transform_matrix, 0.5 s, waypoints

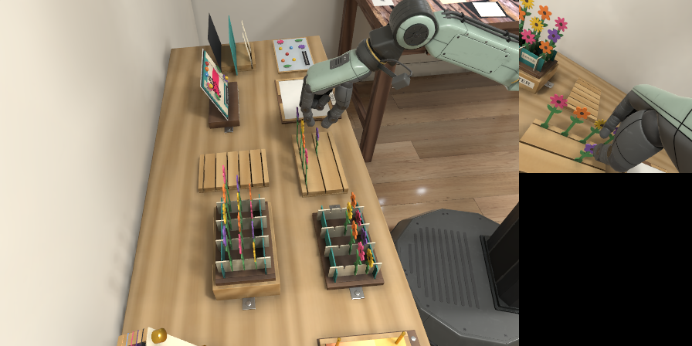R 560 76 121, 12 2 -99, 99 7 12, 3, tips 20 40 149, 21 73 150, 8 53 90, -14 49 80. Base. Camera 532 702 658, 18 -63 -75, -98 -21 -6
matrix: -0.075 0.991 0.115 0.560 0.997 0.072 0.022 0.076 0.014 0.117 -0.993 0.121; gripper: 0.003; thumb: 0.020 0.040 0.149; index: 0.021 0.073 0.150; middle: 0.008 0.053 0.090; ring: -0.014 0.049 0.080
base: 0.000 0.000 0.000

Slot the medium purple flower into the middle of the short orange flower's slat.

matrix: -0.074 0.991 0.115 0.561 0.997 0.072 0.022 0.076 0.013 0.116 -0.993 0.093; gripper: 0.000; thumb: 0.020 0.044 0.149; index: 0.022 0.067 0.150; ring: -0.014 0.049 0.079
